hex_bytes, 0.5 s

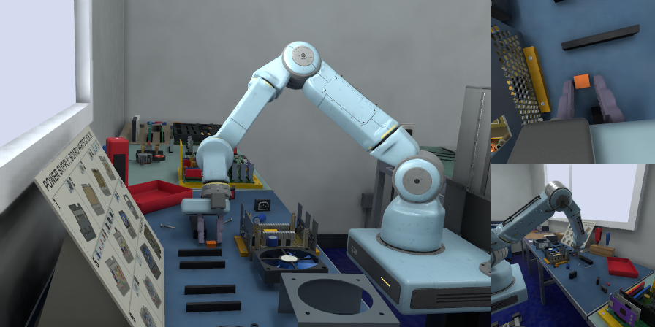R -42 394 1016, 8 87 -48, -99 0 -17, 29. Base. Camera 411, 1 21 98, 100 -6 0

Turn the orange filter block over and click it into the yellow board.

7EF81B7FA7F992A7F79A1800800800
